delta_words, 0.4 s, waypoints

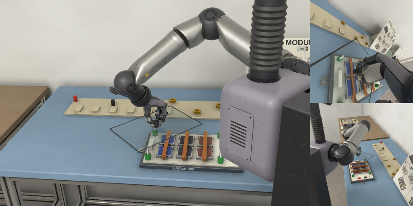R -26 587 1029, 3 100 2, 80 -3 60, 11, tips 13 28 104, 20 51 105, 6 51 106, -9 35 47. Base. Camera 694, -2 45 89, 100 5 0

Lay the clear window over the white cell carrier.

R right 61 up 1 near 11 cw 30 close 11t502517494i499492497m499491496r500500500 B500500500
